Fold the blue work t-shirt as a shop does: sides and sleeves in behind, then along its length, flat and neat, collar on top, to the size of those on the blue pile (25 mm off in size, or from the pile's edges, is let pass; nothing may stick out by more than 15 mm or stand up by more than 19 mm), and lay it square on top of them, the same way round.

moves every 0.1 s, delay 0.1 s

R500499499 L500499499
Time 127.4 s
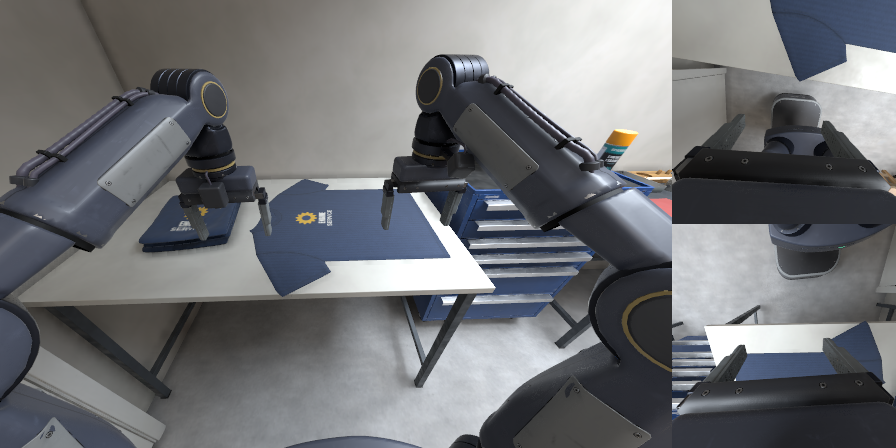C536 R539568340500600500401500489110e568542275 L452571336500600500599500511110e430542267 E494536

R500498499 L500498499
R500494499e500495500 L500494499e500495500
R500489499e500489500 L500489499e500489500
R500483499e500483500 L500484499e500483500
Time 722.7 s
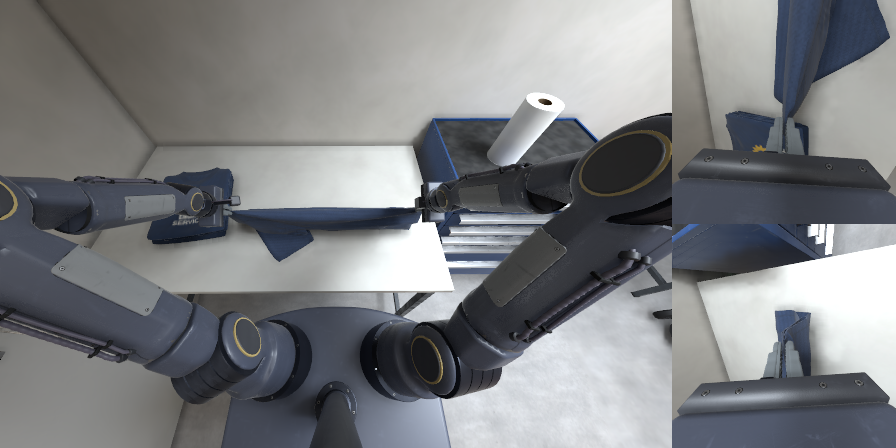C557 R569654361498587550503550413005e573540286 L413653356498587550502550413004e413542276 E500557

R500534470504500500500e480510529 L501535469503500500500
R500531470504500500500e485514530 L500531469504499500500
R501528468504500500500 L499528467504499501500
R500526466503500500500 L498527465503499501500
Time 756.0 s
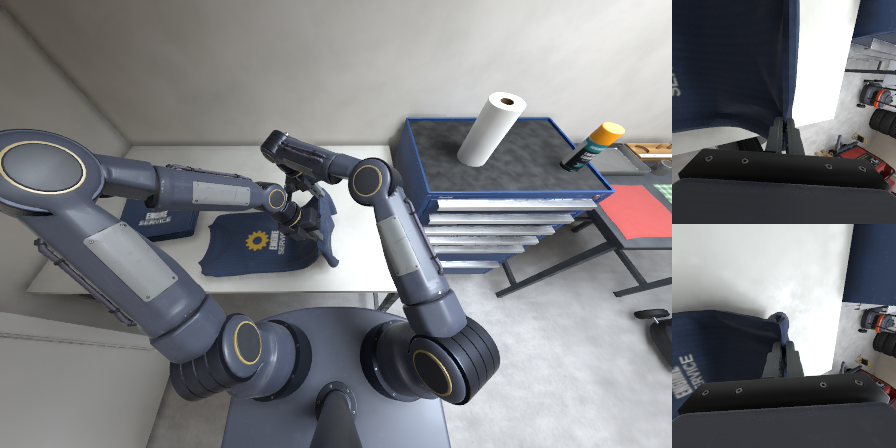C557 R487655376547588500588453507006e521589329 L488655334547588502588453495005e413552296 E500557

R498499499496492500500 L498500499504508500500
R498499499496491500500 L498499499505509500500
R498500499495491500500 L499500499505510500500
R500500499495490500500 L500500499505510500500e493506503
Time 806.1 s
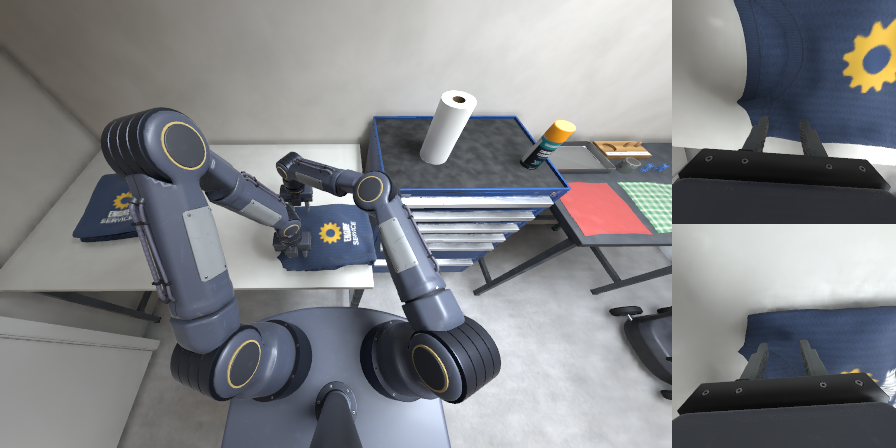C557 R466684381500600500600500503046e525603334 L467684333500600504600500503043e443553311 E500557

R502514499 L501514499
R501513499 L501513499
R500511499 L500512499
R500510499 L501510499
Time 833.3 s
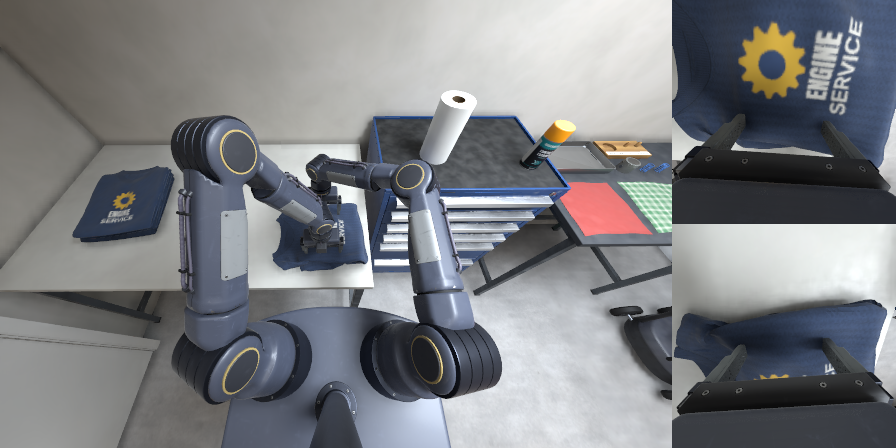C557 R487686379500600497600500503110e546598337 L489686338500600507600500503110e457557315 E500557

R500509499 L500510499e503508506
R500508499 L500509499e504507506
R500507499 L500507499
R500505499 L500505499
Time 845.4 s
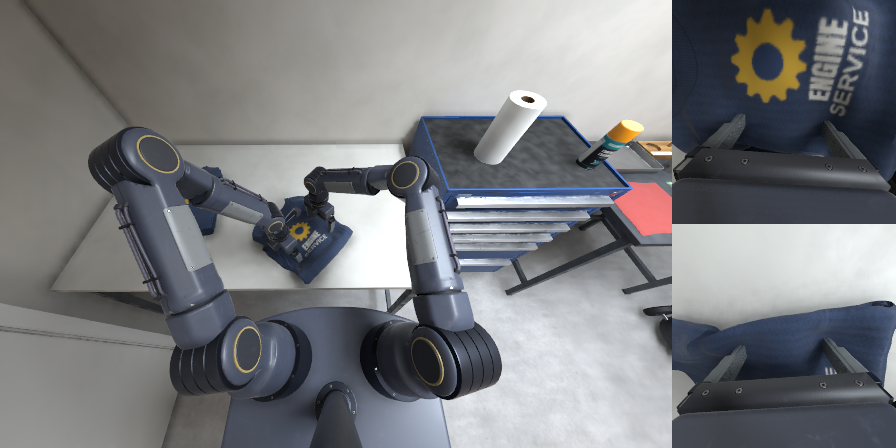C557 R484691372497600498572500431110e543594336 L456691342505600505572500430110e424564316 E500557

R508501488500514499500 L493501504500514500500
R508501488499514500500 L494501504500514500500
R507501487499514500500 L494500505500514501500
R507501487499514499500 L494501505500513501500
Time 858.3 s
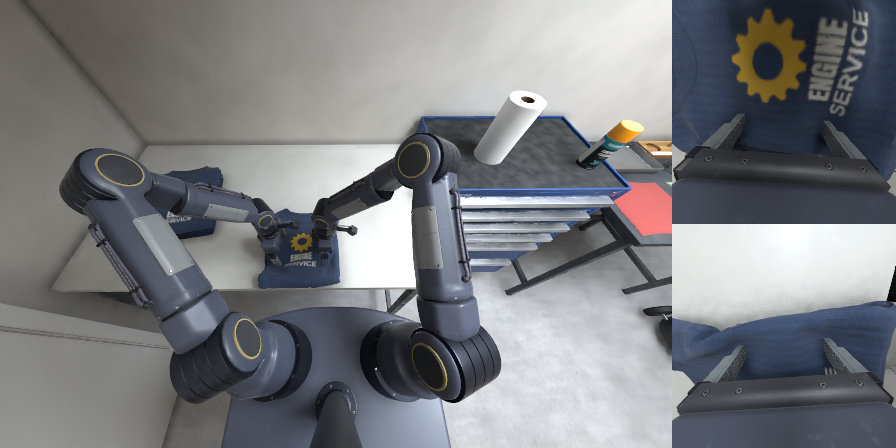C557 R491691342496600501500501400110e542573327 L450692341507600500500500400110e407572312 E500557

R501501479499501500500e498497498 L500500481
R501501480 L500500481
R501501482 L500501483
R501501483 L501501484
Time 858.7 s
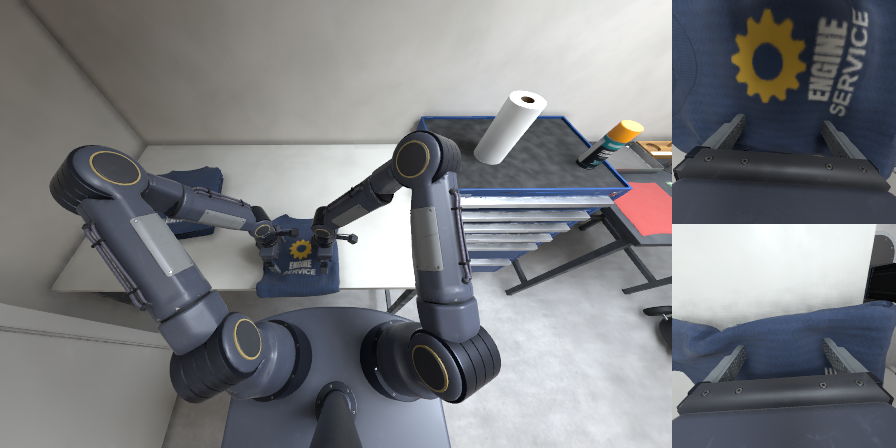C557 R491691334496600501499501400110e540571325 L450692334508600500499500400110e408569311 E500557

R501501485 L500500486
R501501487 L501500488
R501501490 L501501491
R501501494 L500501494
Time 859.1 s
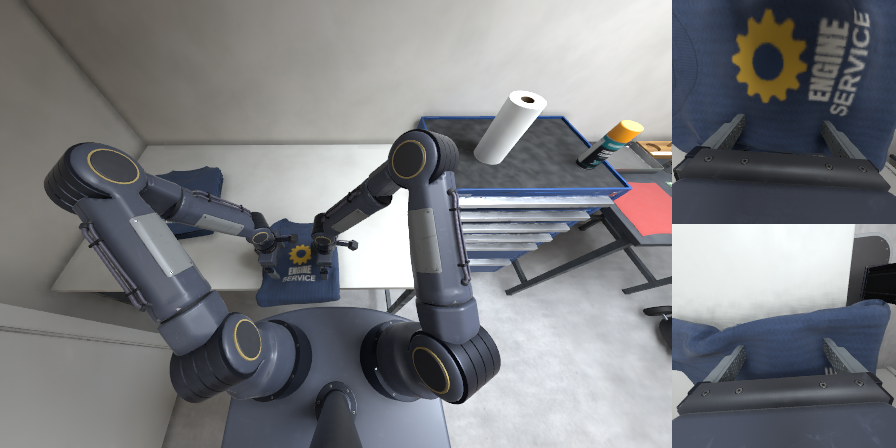C557 R491691329496600501499501400110e538569324 L450692330508600500499500400110e409567310 E500557

L500500497
hold
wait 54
R501496497 L500496499
R502491497 L500491499
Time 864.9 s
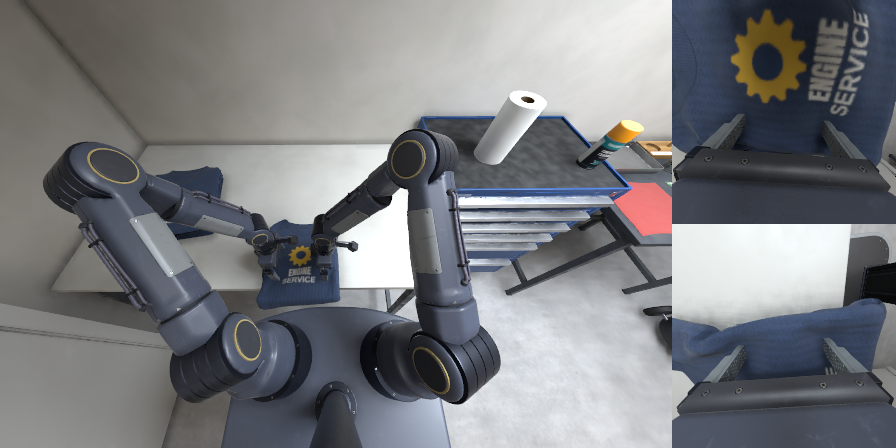C557 R491691329496600501499501400110e537568323 L450692329508600500499500400110e409566310 E500557

R501486498 L500486499
R501482499 L501483499
R501480499 L501481499
R501480499501500501500 L501480499501501500500
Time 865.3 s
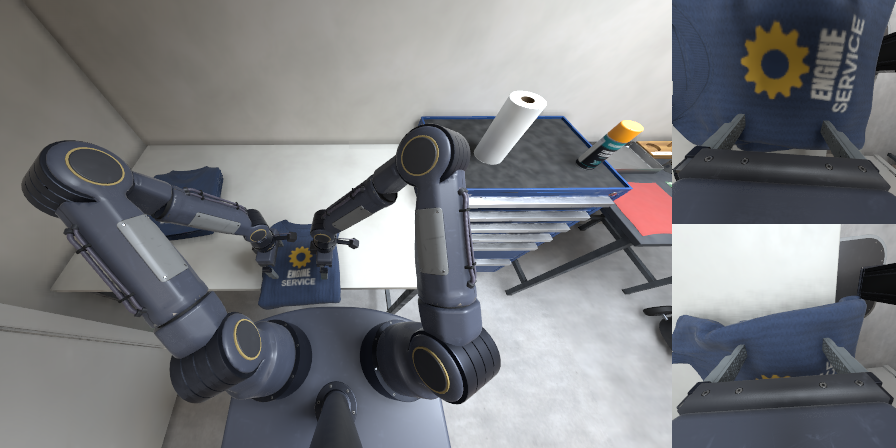C557 R491685328496600500499500400110e540565322 L450686329507600500499500400110e408563306 E500557

R502479500504500503500 L503479500504500498500
R504479501507499505500 L506479501507500497500
R507481502508499505500 L511481502508500496500
R510482504508499506500 L516481503508500495500
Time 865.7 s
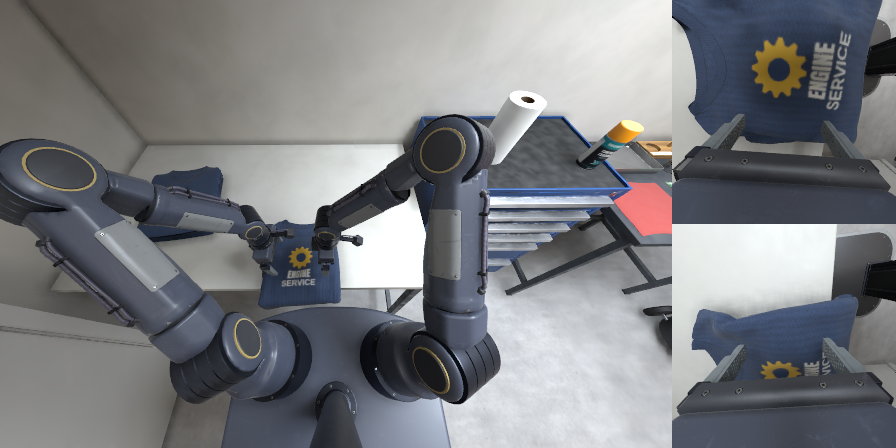C557 R492677329491599507500507400110e544558317 L451677329510599507499507400110e408557299 E500557

R511484505508499506500 L519484504508500495500
R513486505508499505500 L520486504507500496500
R512488505507499504500 L520488504507500496500e506494496
R512491505506499504500 L520489505506500496500
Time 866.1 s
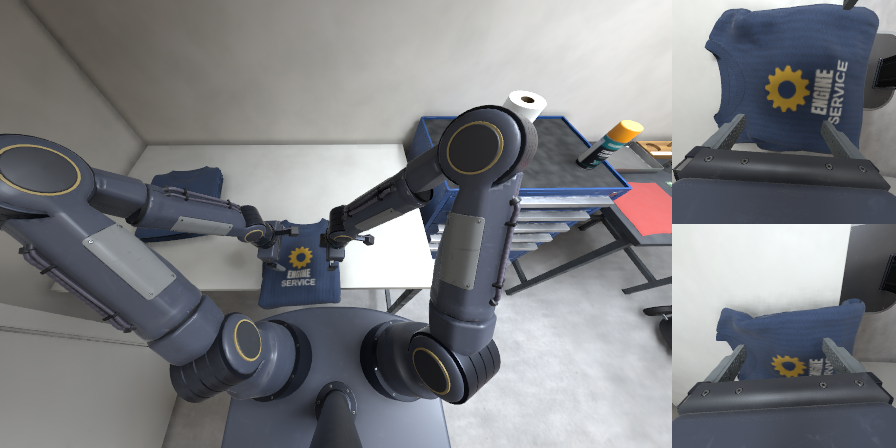C557 R496670331484597518500518402110e549550309 L459671331517597517500518402110e411552294 E500557

R510494505505499503500 L517492504505500497500
R509495503504499503500 L514494503504500498500
R505497502 L508497501
hold
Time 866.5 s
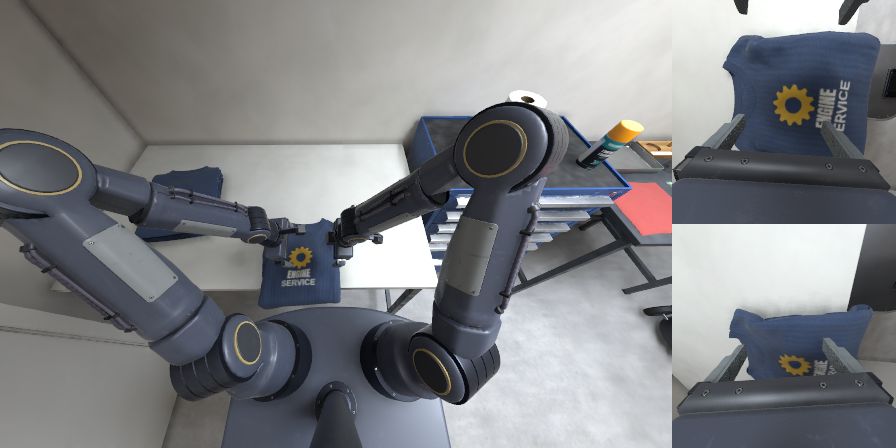C557 R500668333479595524500524403110e552547304 L465668333520595524500524403110e414550293 E500557

hold
hold
hold
B494504500
B484511500
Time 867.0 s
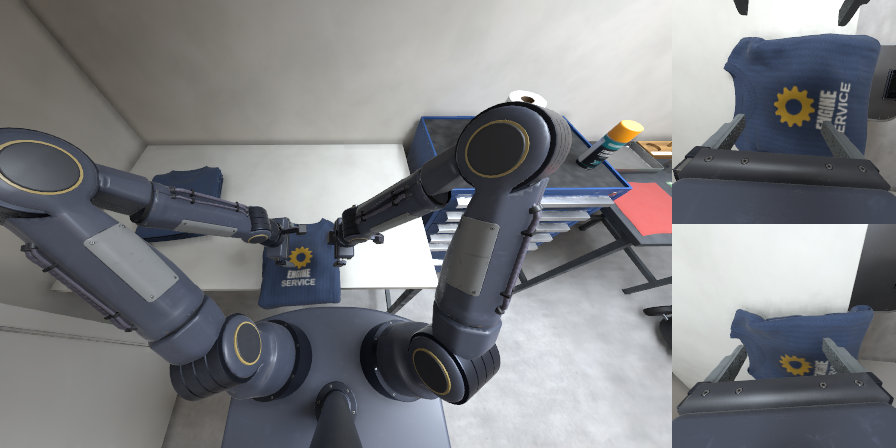C557 R500668333479595524500524403110e552546304 L465668333520595524501524403110e414549294 E500557

L499499497 B471520500
B461527500
B454532500
B449535499
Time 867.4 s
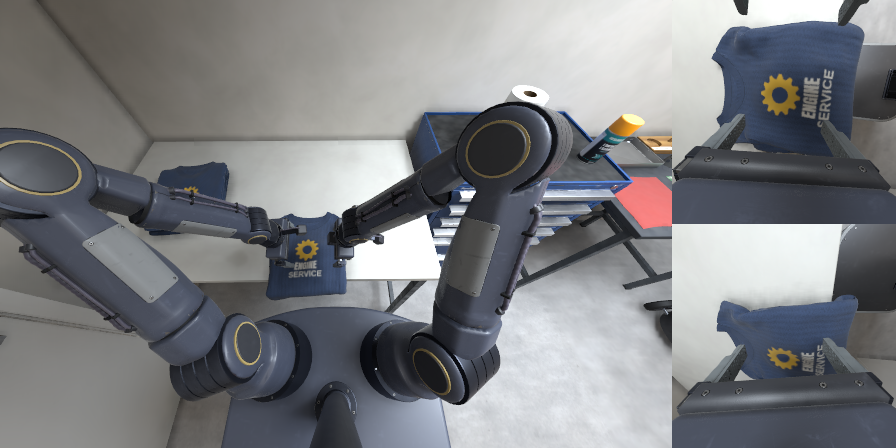C557 R500668333479595524500524403110e552546303 L465668332520595524500524403110e414549292 E500557

B447536499
B449535499
B454532500
B461527500
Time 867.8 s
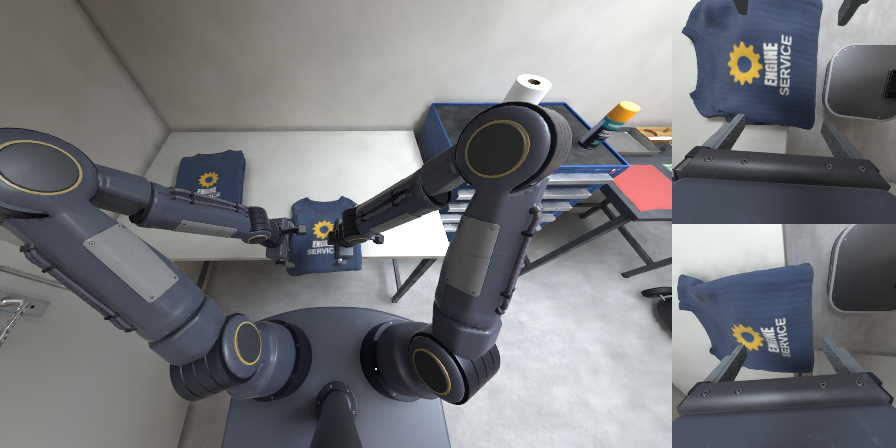C557 R500668334479595524500524403110e552546305 L465668333521595524500524403110e414549294 E500557

B472519500
B483512500
hold
hold
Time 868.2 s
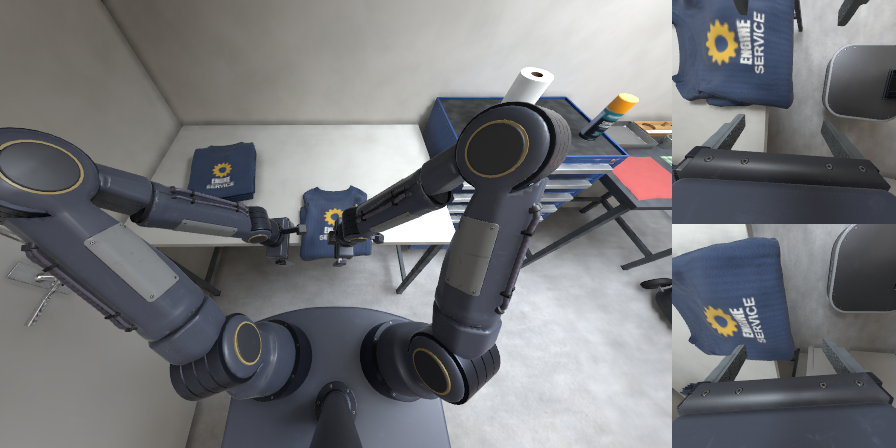C557 R501668334479595524500524403110e553546305 L466668334521595524501524403110e415550295 E500557

R501500500
hold
hold
hold
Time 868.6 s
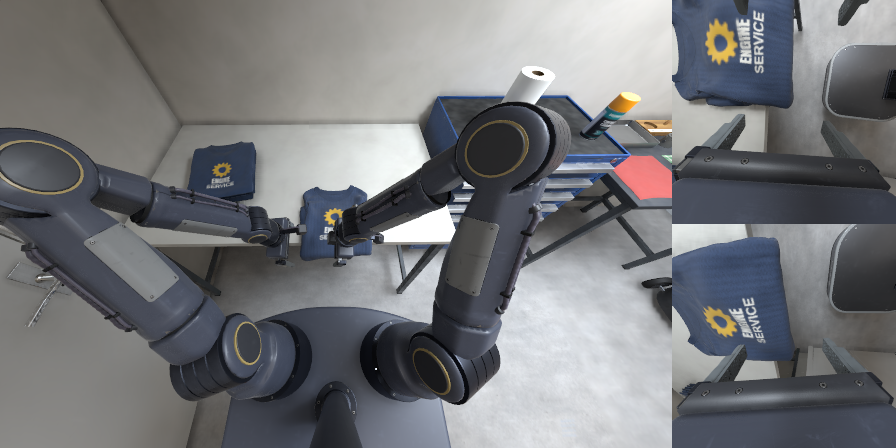C557 R500668333479595524500524403110e552546304 L465668333520595524500524403110e414550293 E500557

hold
hold
Le504498500
Le512493500
Le520490499
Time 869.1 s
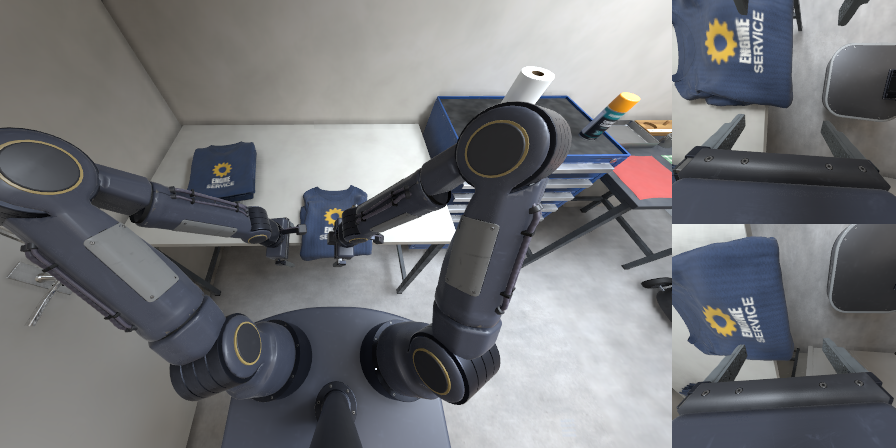C557 R500668333479595524500524403110e552546304 L465668333520595524501524403110e415549294 E500557

Le522489499
Le521491499
Le519492499
Le516494500
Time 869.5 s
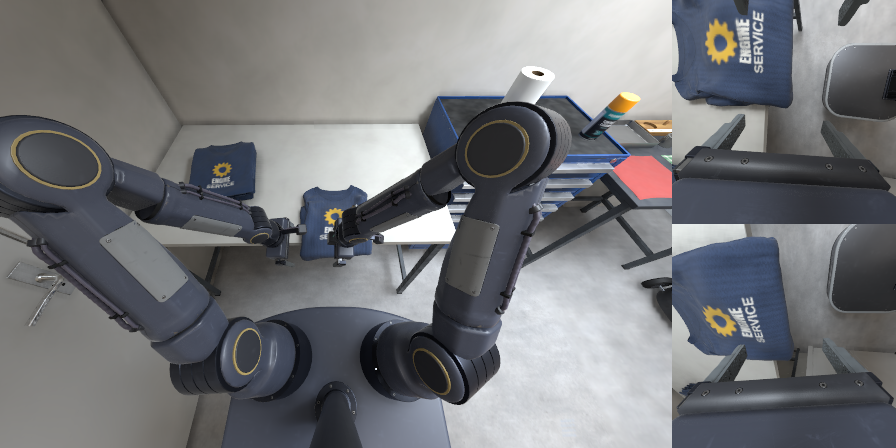C557 R500668333479595524500524403110e552546304 L465668333520595524500524403110e423545293 E500557

Le515495500
Le514496500
Le512496500
Le510497500
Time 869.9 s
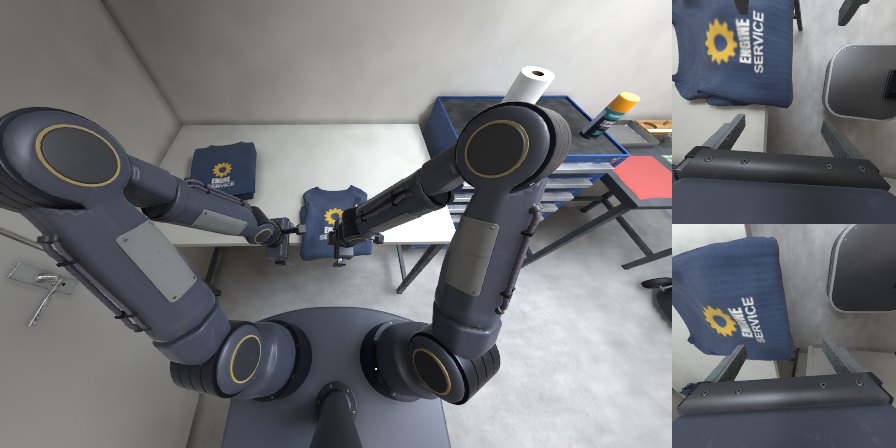C557 R500668333479595524500524403110e552546304 L465668333521595524501524403110e429543293 E500557

Le510498500
hold
Le508498500
hold
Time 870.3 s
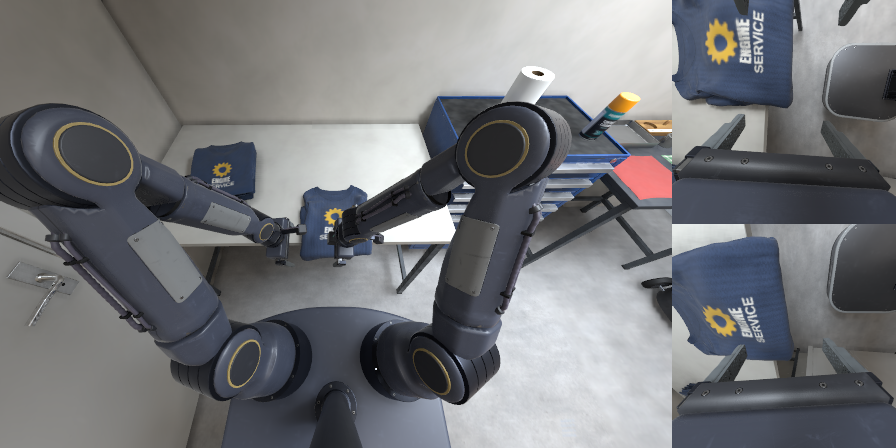C557 R500668333479595524500524403110e552546304 L465668333520595524500524403110e433541292 E500557

Le509498500
hold
Le508498500
Re492497496
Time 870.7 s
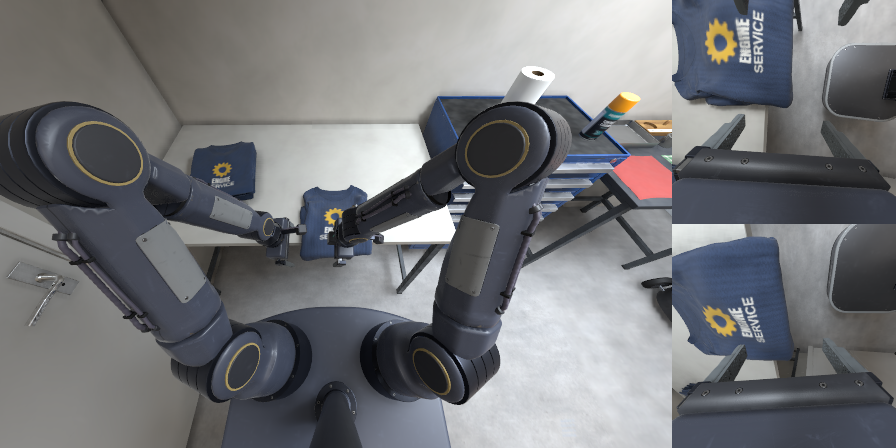C557 R500668333479595524500524403110e552546304 L465668333520595524500524403110e436541292 E500557

Re483493490
Re478492487
Re479493488
Re482495490
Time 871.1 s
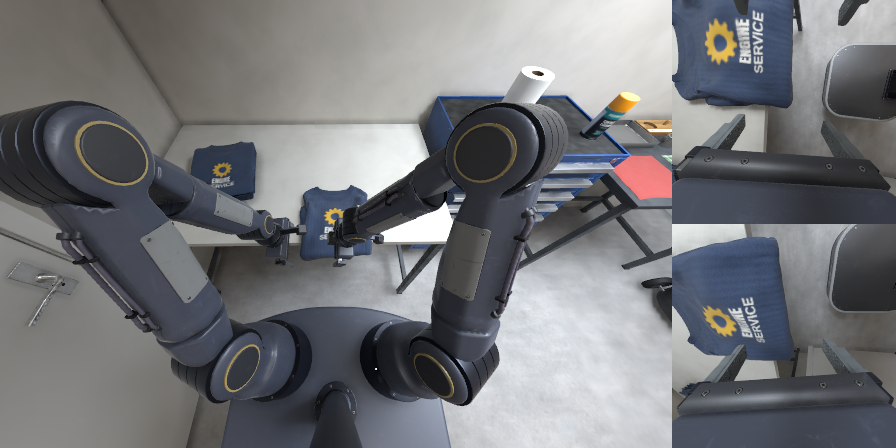C557 R500668333479595524500524403110e546544301 L465668333520595524500524403110e437540292 E500557

Re485497491
Re487498492
Re488498493
Re489498495
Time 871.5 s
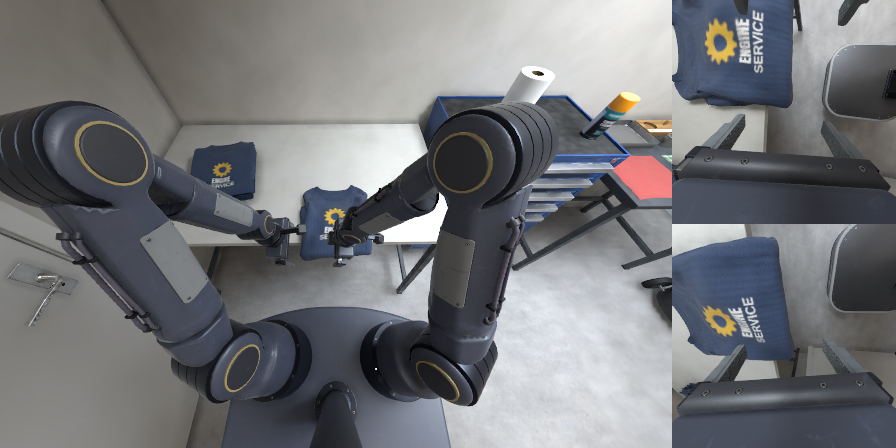C557 R500668333479595524500524403110e540542297 L465668333520595524500524403110e437540292 E500557

Re491499495
hold
Re492499496
hold
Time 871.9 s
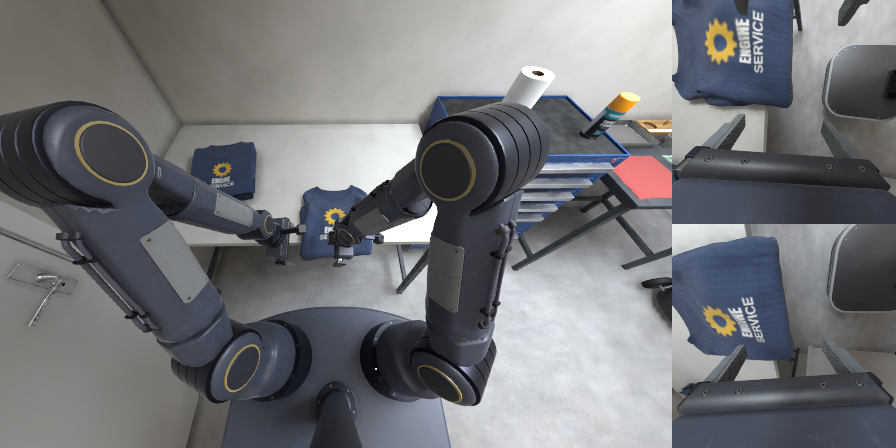C557 R500668333479595524500524403110e536542294 L465668333520595524500524403110e437540292 E500557

Re491499495
hold
Re491500495
L501499499
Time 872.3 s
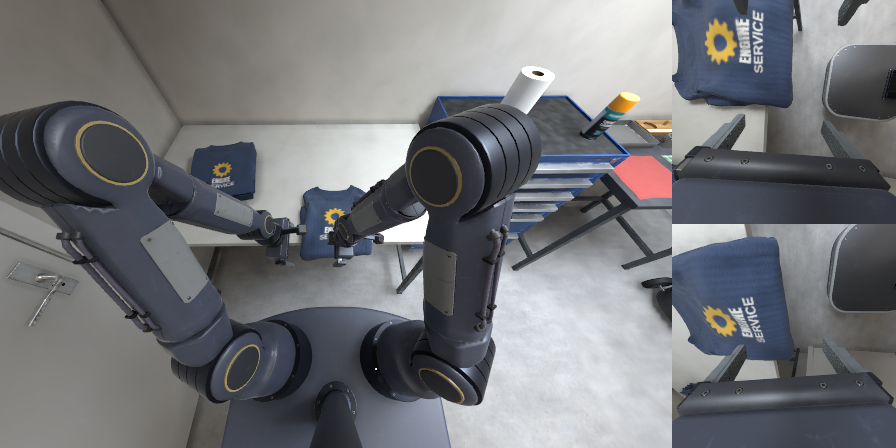C557 R500668333479595524500524403110e533541293 L465668333520595524500524403110e437540292 E500557

R502500499501500501500 L504500499501500499500
R505500499502499501500 L508500499502501499500
R508501500503499502500 L512501500503501498500
R510501500503499502500 L514501500503501498500
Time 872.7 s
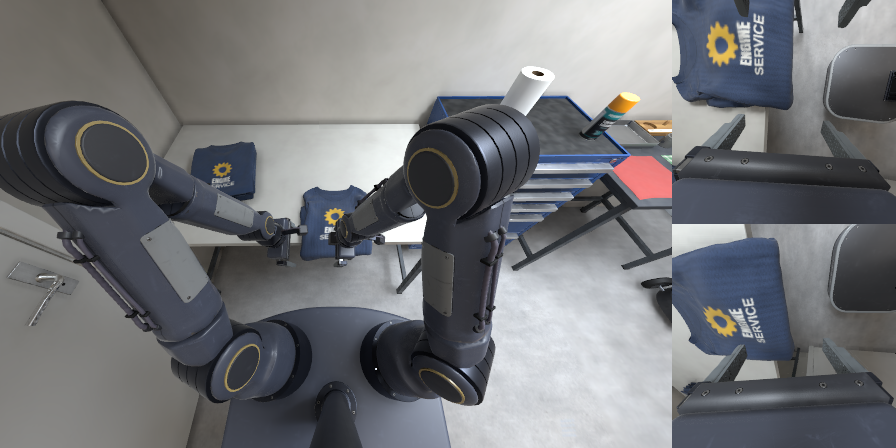C557 R501668333478594525501525403110e533541292 L467668333521594525500525403110e438541293 E500557

R511502501503499503500 L516502500503501497500
R511502501504499503500 L517502500504501497500
R512504500505499503500 L517503501505501497500
R512504500505499504500e529507517 L519503501505502496500
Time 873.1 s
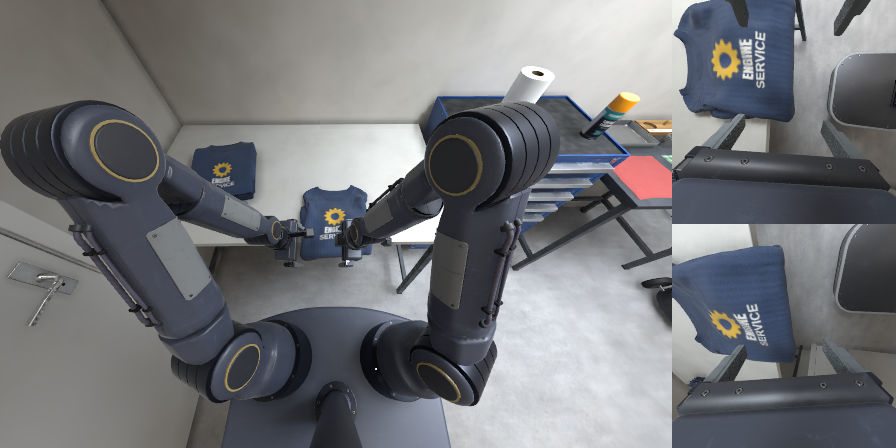C557 R505669334474592529501530405110e540542296 L473669334525592529500530405110e438542296 E500557

R512505501505498504500e534510519 L519505501505502496500
R513506501506498504500e533512519 L519506501506502496500e498512517
R512507501506498504500 L518507500506502495500e497514519
R510507500506498505500 L515507500506502495500e496516520
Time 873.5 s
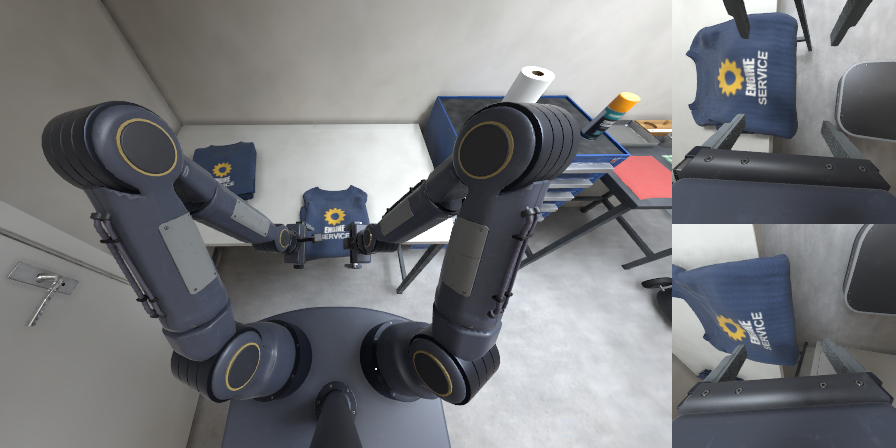C557 R510671335469588535501537407110e552546303 L480671335531588535499537407110e439546301 E500557

R508509501506498505500 L512508501507502495500
R506510501507498505500 L509509501507502495500
R504511500508498505500 L506511500508502495500
R501512500508499504500 L503512500508501496500
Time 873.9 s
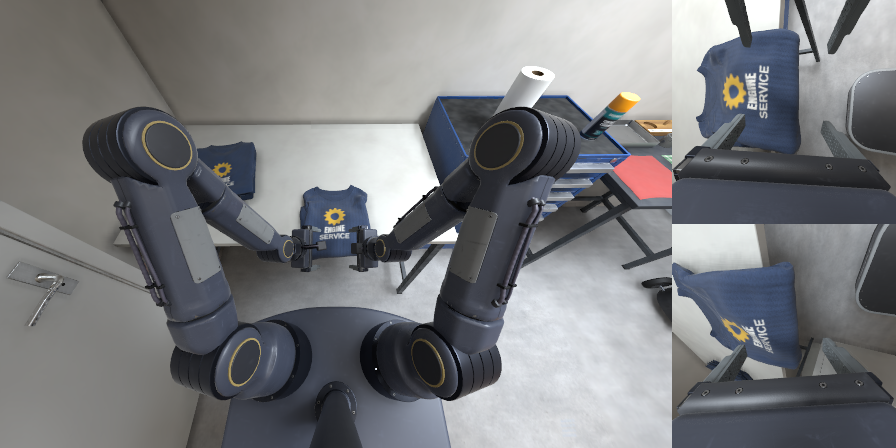C557 R514675335462582542501546411110e562553311 L486675335538582542500546411110e437553310 E500557

R500515500509499503500 L501515500509501498500
R500518500510499502500 L500518500510501498500
R500520500510499501500 L500520500510501498500
R500521501510499501500 L500521501510501498500
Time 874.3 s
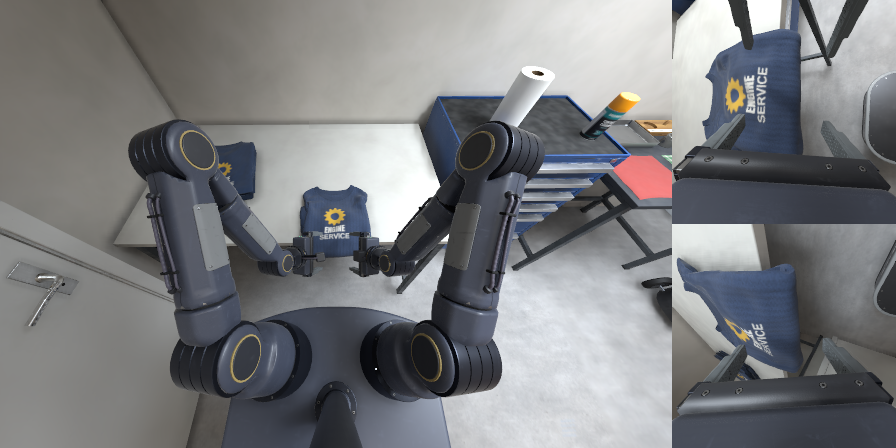C557 R514681336457574551500557418110e564565322 L486681336542575552500557418110e438565321 E500557

R500519501510499501500 L500519501510501499500
R500518501510499502500 L500518501510501499500
R500515501510499501500 L500515501510501499500
R500511501510500501500 L500511502510501499500
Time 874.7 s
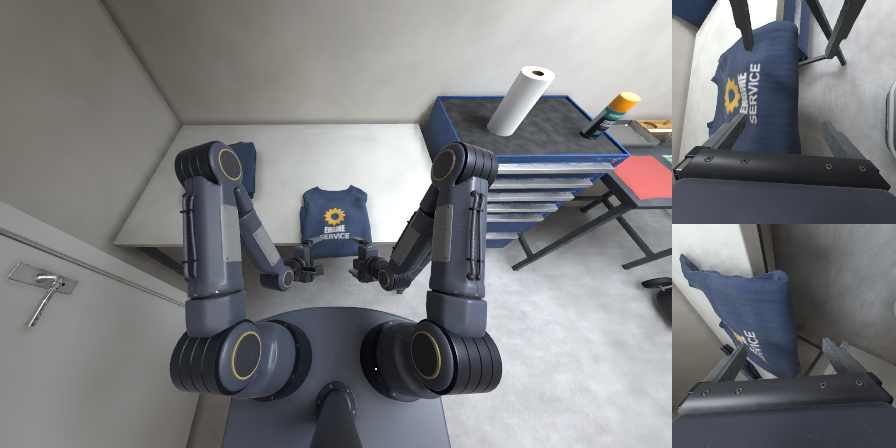C557 R514690336455566560500568427110e562583332 L487690336544566561500568426110e439582331 E500557

R500508503510500500500 L500508503510500500500e500530510
R501508504509500500500e500528507 L500508504509500500500
R500507505509500500500e501525506 L500507505509500500500
R500505505509500500500 L500506505509500500500
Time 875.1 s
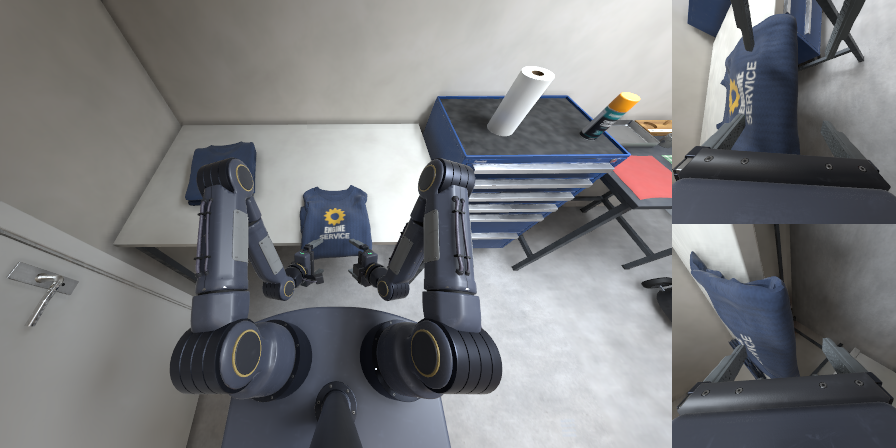C557 R514694338454557569500577437110e561596336 L487694338545557569500577436110e440596336 E500557

R500504506509500500500 L500504505509500500500
R500503506509500500500 L499503506509500500500
R500501506508500500500 L500501506508500500500
R500500506507500500500 L500500507507500500500
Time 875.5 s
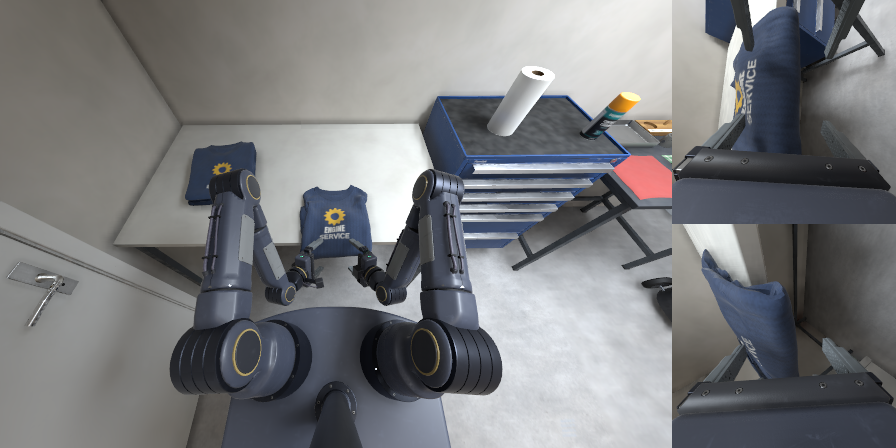C557 R514696341454547575500585447110e560605338 L486696340545547576500585447110e441605337 E500557

R500499507507500500500 L500499507507500500500
R500499508507500500500 L500499508507500500500
R500499508506500500500 L500499508506500500500
R500498508506500500500 L500498508506500500500
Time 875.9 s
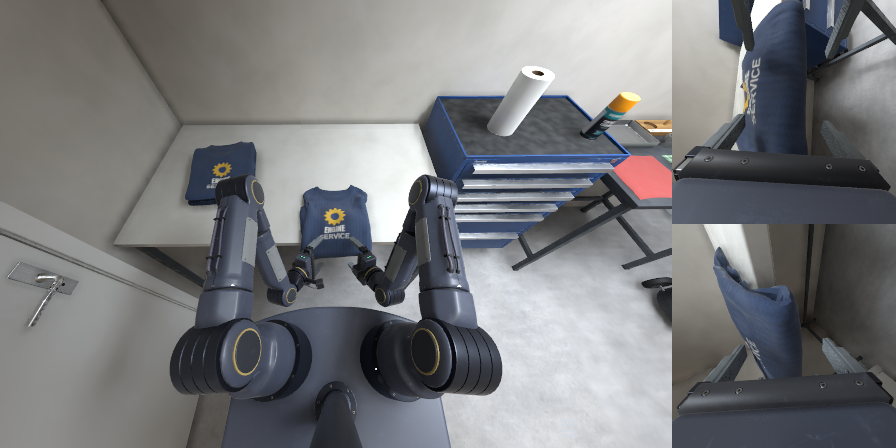C557 R514696344454539580500590456110e559610338 L487696344545539580500590456110e442609338 E500557

R500498508505500500500 L500498508505500500500
R500498507504500500500 L500498507505500500500
R500498506504500500500 L500498506504500500500
R500498505504500500500 L500498505503500500500
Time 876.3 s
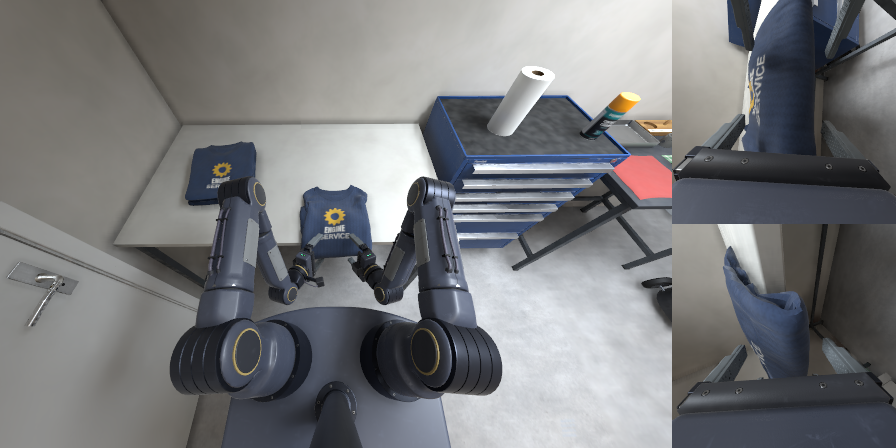C557 R514696347454533582500593463110e559611338 L486696347545533583500593463110e443611338 E500557

R500498504 L500498504502500500500
hold
hold
hold
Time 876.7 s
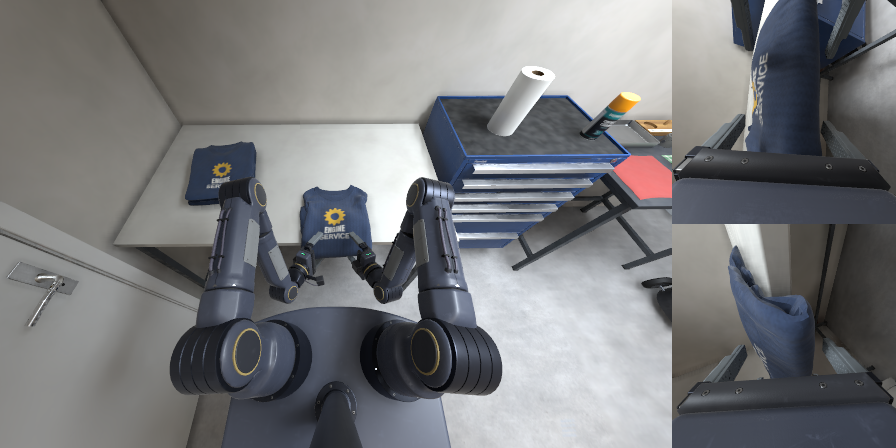C557 R514695349454530583500594466110e559612338 L486695349545531584500594466110e443611338 E500557

R500497499500500500490 L500497499500500500490
R500494499500500500474 L500494499500500500474
R500493499 L500493499
R500494499500500500460 L500494499500500500460
R500495499500500500460 L500495499501500500463
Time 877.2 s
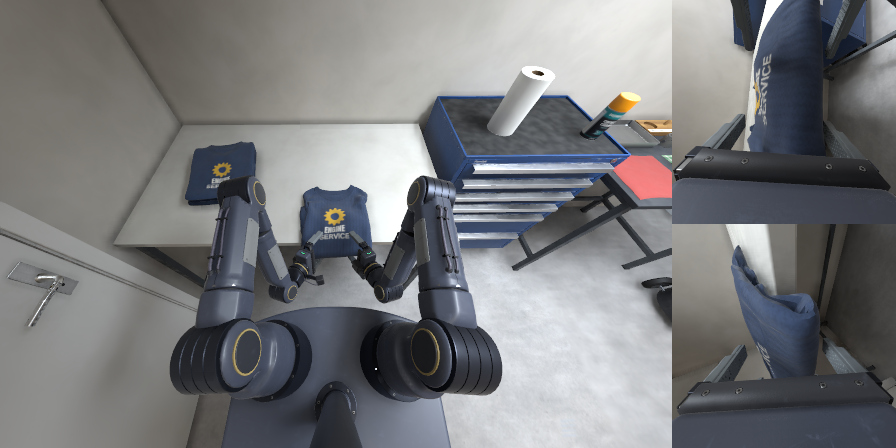C557 R514694349454531583500594466110e559610338 L486694349545531584500594466103e443610338 E500557

R500495499500500500460 L500495499501500500460
R500496498500500500464 L500496498500500500473
R500497498 L500497498
hold
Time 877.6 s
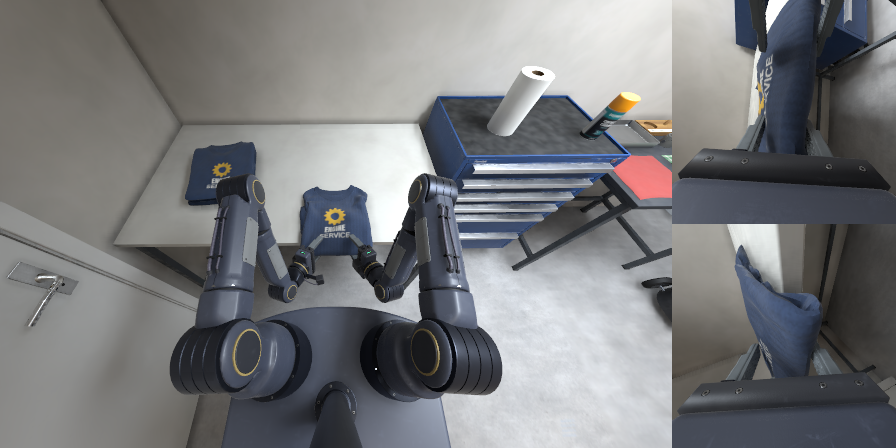C557 R514692349454531583500594465070e559608338 L486692349545530584500594466047e443608338 E500557

L500499499
R500499499501500500473 L500499499500500500490
L500499499500500500490
R500499498 L500499499500500500494
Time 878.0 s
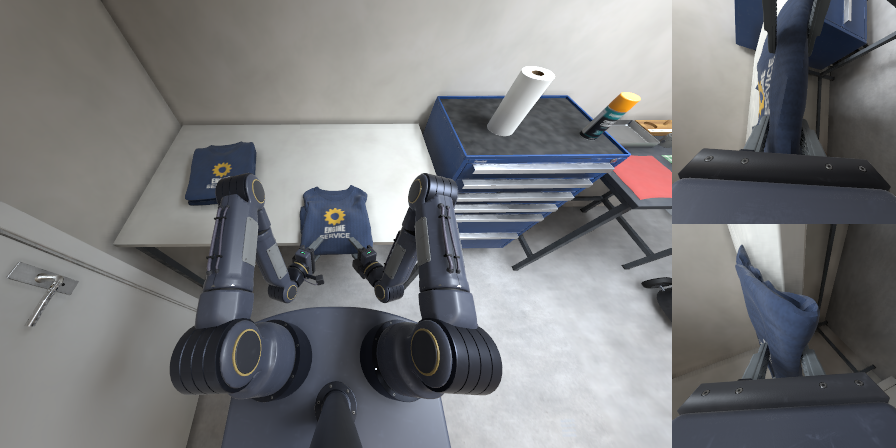C557 R514692349454531584500594466035e559608338 L486691349545531584500594466038e443608338 E500557

hold
hold
hold
R500499499500500500490 L500500499500500500490
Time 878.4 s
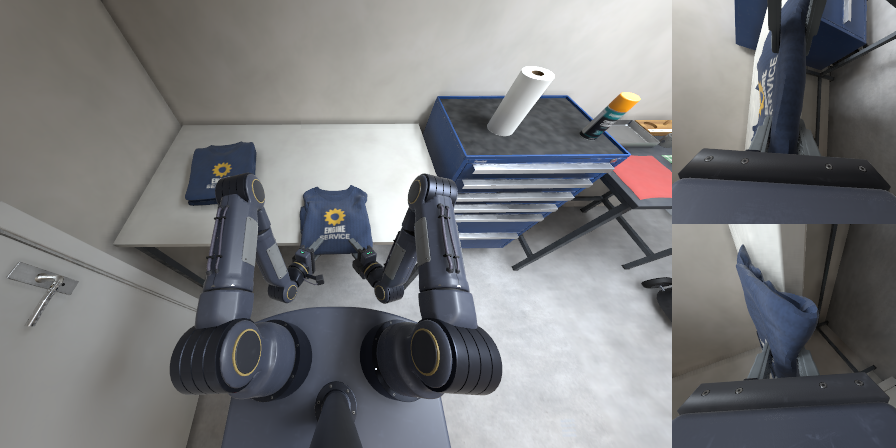C557 R514691349454530584500594466032e559608338 L486691349545531584500594466032e443608338 E500557

R500500499500500500490 L500500498500500500490
R500501498500500500490 L500501497500500500490
R500502497 L500502497500500500490
R500502497500500500490 L500502498501500500490
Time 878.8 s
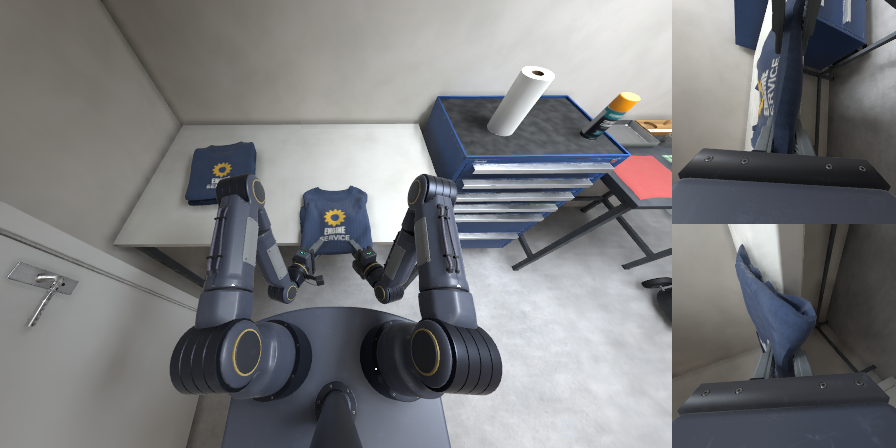C557 R514692348454530584500594466022e559609338 L487692348545531584500594465022e443608338 E500557

R500501498500500500490 L500501498
R500500499500500500493 L499500499500500500492
hold
R500500499500500500493 L500500499500500500494
